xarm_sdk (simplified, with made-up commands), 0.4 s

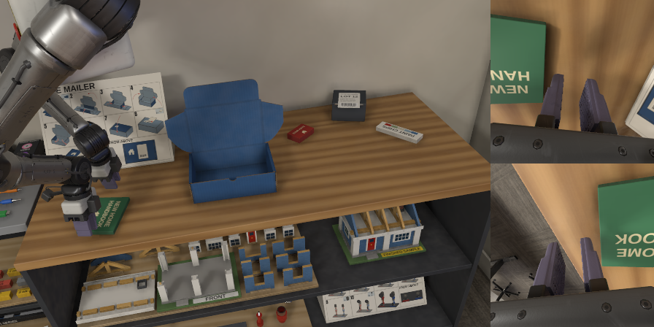R -122 10 52, -10 -17 -98, 51 84 -19, 22. L -17 186 53, 10 16 -98, 51 84 19, 22. Base. Camera -49 -971 824, 31 76 -58, 89 -44 -9
right.set_servo_cartesian([-121.8, 9.8, 51.6, -168.8, 0.0, 148.8])
right.set_gripper_position(198)
left.set_servo_cartesian([-16.8, 185.6, 52.6, 168.8, 0.1, 148.6])
left.set_gripper_position(202)
base.move(0.0, 0.0, 0.0)

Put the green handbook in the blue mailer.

right.set_servo_cartesian([-120.0, 17.3, 19.8, -168.8, 0.1, 148.8])
right.set_gripper_position(0)
left.set_servo_cartesian([-22.0, 180.6, 19.9, 168.8, 0.1, 148.6])
left.set_gripper_position(4)
base.move(-0.1, 0.0, 0.0)
